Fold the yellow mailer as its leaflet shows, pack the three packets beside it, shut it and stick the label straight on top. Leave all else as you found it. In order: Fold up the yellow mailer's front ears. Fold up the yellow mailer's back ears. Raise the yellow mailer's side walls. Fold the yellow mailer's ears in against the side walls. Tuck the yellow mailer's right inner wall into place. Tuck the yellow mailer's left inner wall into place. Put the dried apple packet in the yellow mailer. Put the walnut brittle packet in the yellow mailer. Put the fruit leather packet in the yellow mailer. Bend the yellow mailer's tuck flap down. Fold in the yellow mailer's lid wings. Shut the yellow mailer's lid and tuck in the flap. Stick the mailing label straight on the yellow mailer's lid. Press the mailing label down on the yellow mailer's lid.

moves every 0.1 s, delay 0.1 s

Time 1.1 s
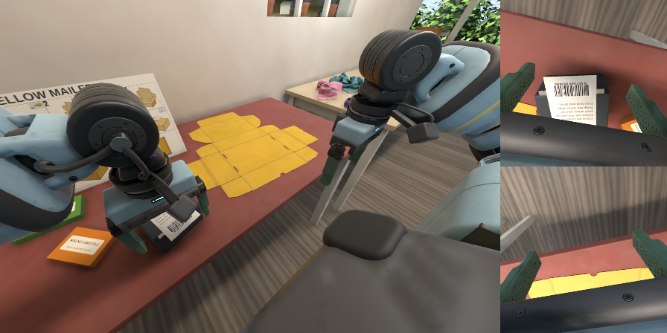C542 R556567321500600500421500439110e626543311 L469575290500600500421500439110e411531240 E462542

hold
E510501
E535504
E569508
E599512
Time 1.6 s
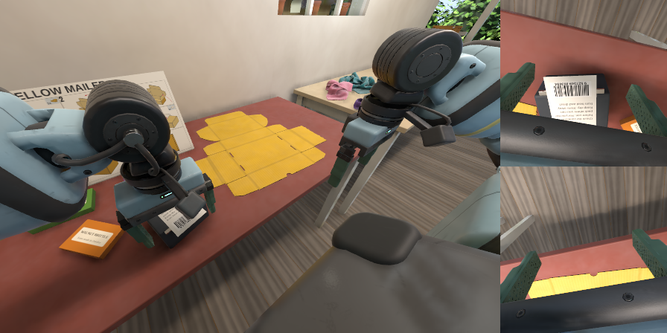C542 R560567318500600500418500442110e629543305 L472575292500600500419500442110e411531244 E464542

E614513
E610513
E586510
E552506
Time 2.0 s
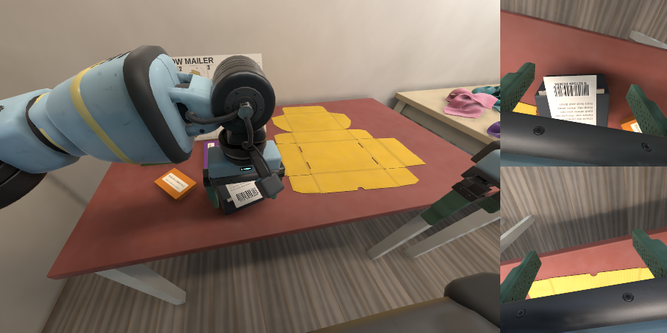C545 R593565286500600500401500483110e650542245 L502574300500600500402500482110e427530283 E490545

hold
hold
hold
hold
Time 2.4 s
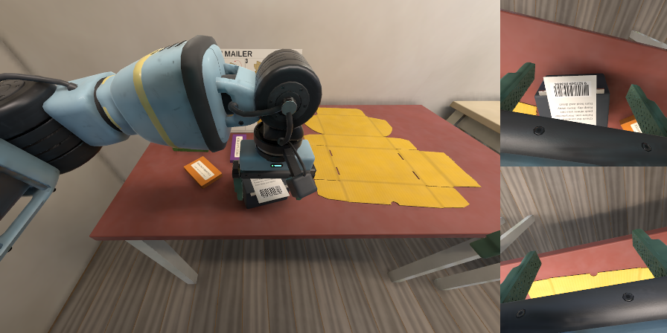C546 R601565270500600500400500501110e650541219 L514573300500600500400500500110e438529296 E500546

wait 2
R500499500 L500499500
R500494500e500494499 L500494500e501500500
R500486500e500486498 L500485500e502498499
R500478499e500478498 L500478500501500500500e503492498
R500479500501500500500e500478498 L500479500e502489498
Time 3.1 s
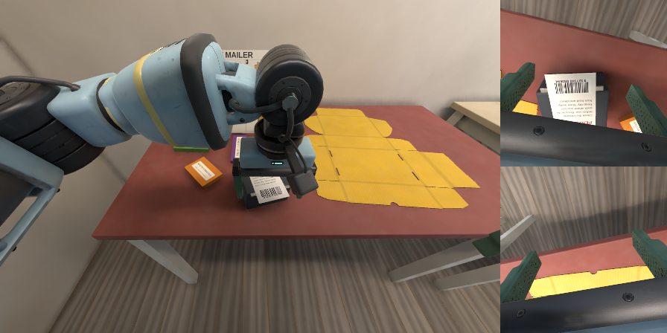C546 R601564270500600500400500501110e650540219 L514572300501600500400501500110e438531296 E500546

R500482500e500479497 L500482500e501488498
R500480500e500475497 L500480500e501484497
R500477500e500471497 L500477500e501482497
R500478500e500471496 L500478500e501482497
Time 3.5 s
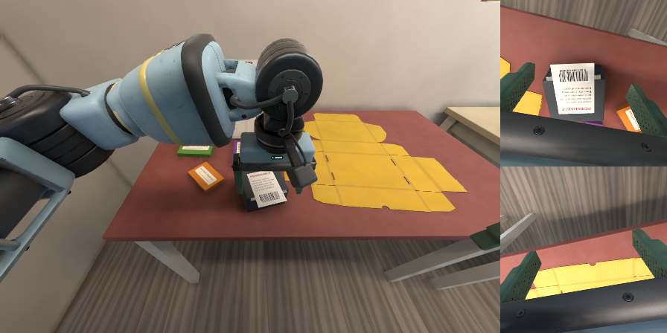C546 R602563272500600501400500501110e650538220 L514571302500600501400500500110e439533298 E500546

R500479500e500471496 L500480500e501483497
R500483501e500475496 L500484500e501485497
R500492500499500500500 L500492500499500500500
hold
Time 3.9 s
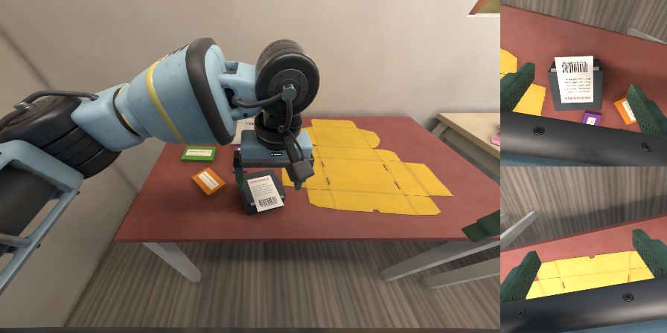C546 R602564275500600501400500501110e650536221 L514573305500600501400500500110e439536299 E500546

hold
hold
R500499500 L500499500
hold
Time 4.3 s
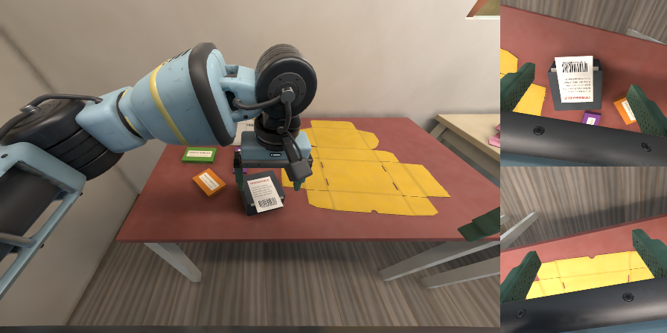C546 R601565275500600500400500501110e650536221 L514573305500600500400500500110e439537299 E500546

B500499500
B501497500
B502493499
B503489498
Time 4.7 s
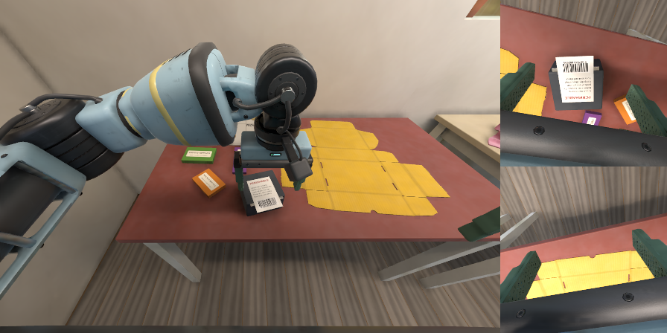C546 R602565276500600500400500501110e650536221 L514573305501600500400501501110e439537299 E500546

B504485498
B505482498
B506479497
B507476497
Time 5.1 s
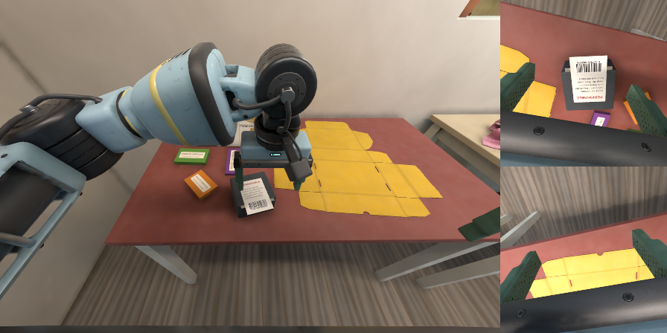C546 R602565275500600500400500501110e649536221 L514573305501600500400501501110e438537299 E500546

B508473497
B508471496
B509469496
B510466495
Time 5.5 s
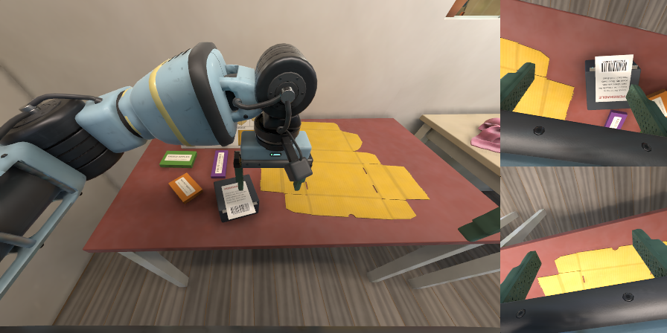C546 R601565275500600500400500501110e648536221 L514573305500600500400500501110e437537299 E500546

B510464495
B510463495
B510462495
B511462495
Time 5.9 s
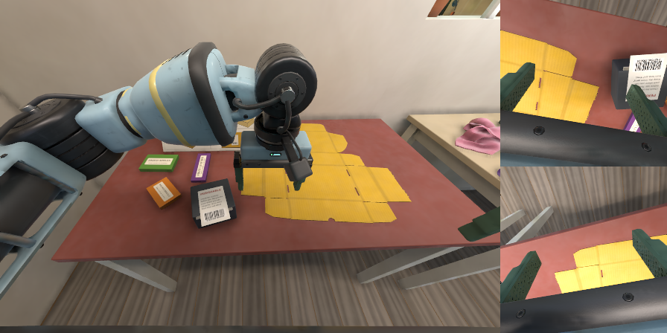C546 R601565275500600500400500501110e648536221 L514573305500600500400500501110e437537299 E500546

B511462495
B511461495
B511461495
B511462495
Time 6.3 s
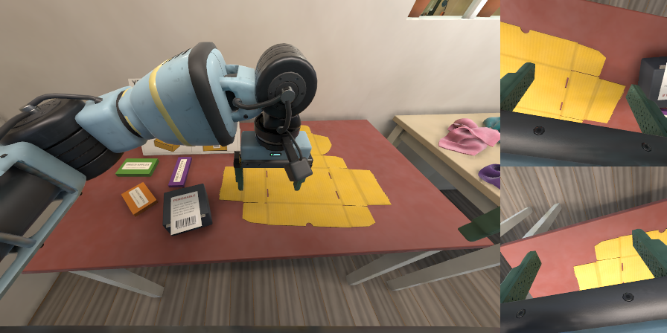C546 R602565275500600500400500501110e648536221 L514573305500600500400500501110e437537298 E500546

B510463495
B510464496
B510467496
B509468496
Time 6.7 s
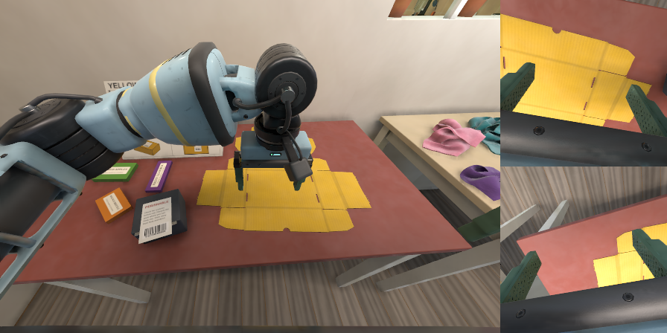C546 R601565276500600500400500501110e648536221 L514573305500600500400500501110e437537299 E500546

B508471496
B507473496
B507476497
B506479498
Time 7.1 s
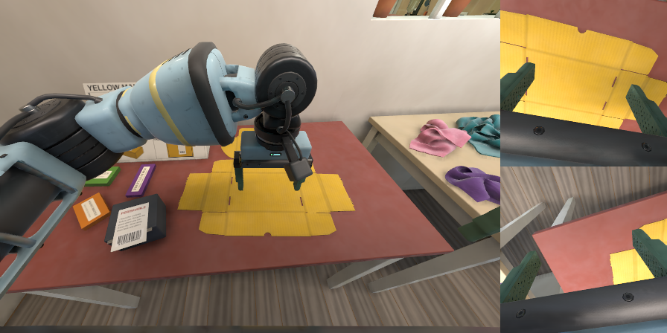C546 R601565276500600500400500501110e648536221 L514573305500600500400500501110e438537299 E500546

B505483498
B504486498
B503489498
B502493499
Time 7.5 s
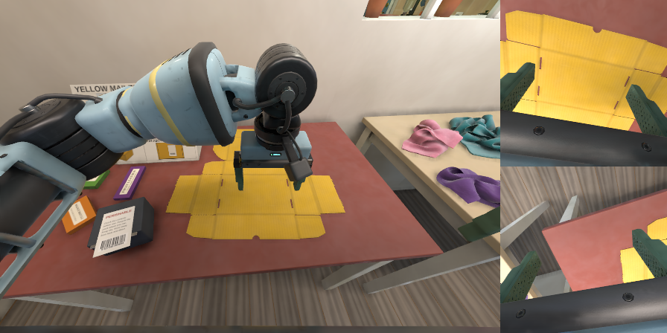C546 R601565275500600500400500501110e649536221 L514573305500600500400500501110e439537299 E500546

hold
hold
hold
hold
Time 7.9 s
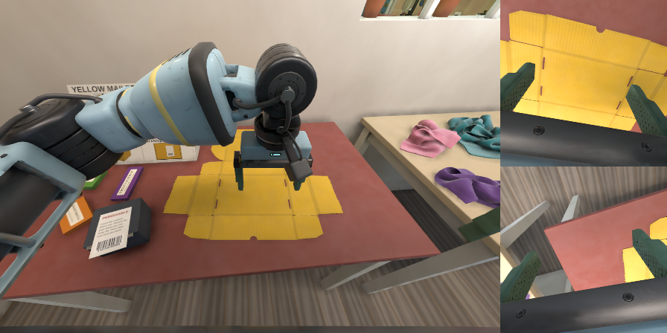C546 R602565275500600500400500501110e650536221 L514573305500600500400500501110e440537299 E500546

hold
hold
hold
R499501501500501501500
R499503502500501502500
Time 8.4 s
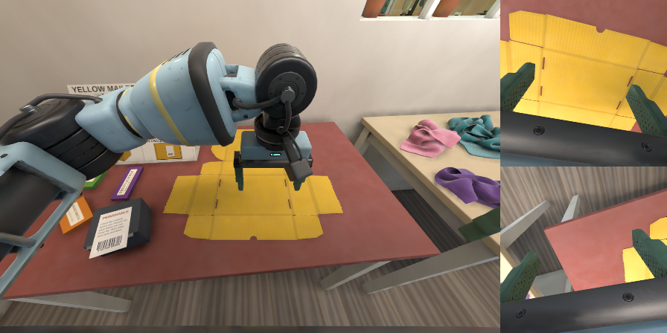C546 R602565275500600500400500501110e650536221 L514573305500600500400500501110e439537299 E500546

R499505503500502503500
R498507504500502503500
R496508505500502504500
R495509506500503505500
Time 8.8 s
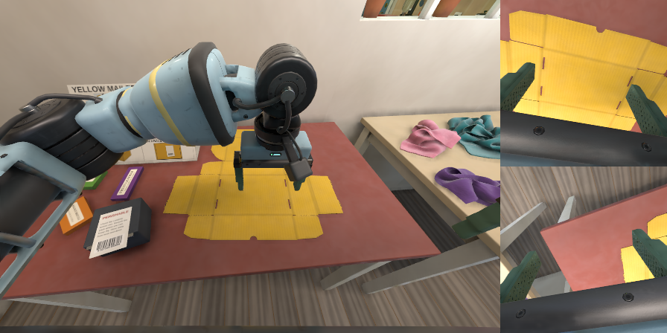C546 R601567277496600500400496503110e650539222 L514573305500600500400500501110e439537299 E500546

R494510507500503505500e500514505 Le499500500
R493511508500503505500e499516508
R491512510500503506500e499517508
R489513511499503507500e498517510
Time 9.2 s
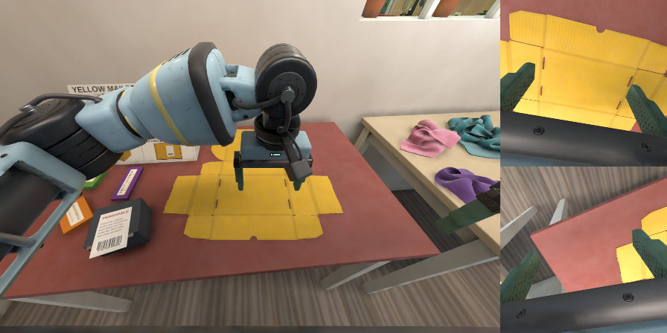C546 R598571280489599500401489507110e650544224 L514573305500600500400500501110e439537299 E500546

R486513512499503507500e497517513
R483513513500502507500e497517513
R482514513500501506500e495516516
R480514514499501506500e495515517
